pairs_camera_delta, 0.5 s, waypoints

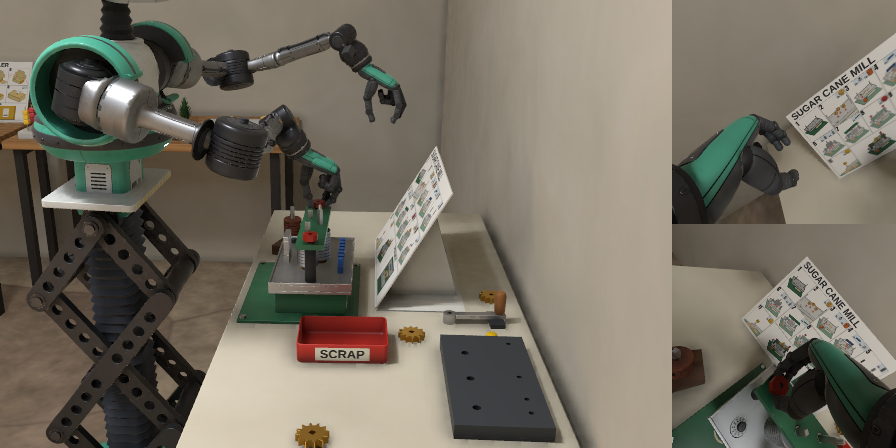R -35 -54 1723, -1 94 34, 94 -11 33, 21, tips 9 21 124, 24 57 126, 5 58 126, -10 43 56, -22 42 51. L 119 -270 1880, -1 95 32, -100 -3 6, 38, tips 16 -20 124, 24 -73 126, 6 -73 125, -10 -40 66, -22 -40 59. Base. Camera 692, 0 -95 -33

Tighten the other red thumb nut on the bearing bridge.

R: position x=+0 y=+1 z=-1 rotation rx=-0.4 ry=+0.2 rz=+0.2 grip=+6 thumb thumb_x=+0 thumb_y=-4 thumb_z=+0 index index_x=+0 index_y=+3 index_z=+0 middle middle_x=+0 middle_y=+3 middle_z=+1 ring ring_x=+0 ring_y=+0 ring_z=+0 little little_x=+0 little_y=+0 little_z=+0 | L: position x=+0 y=+0 z=+0 thumb thumb_x=+0 thumb_y=+0 thumb_z=+0 middle middle_x=+0 middle_y=+0 middle_z=+0 ring ring_x=+0 ring_y=+0 ring_z=+0 little little_x=+0 little_y=+0 little_z=+0 | base forward=+0 left=+0 turn_left=+0.0
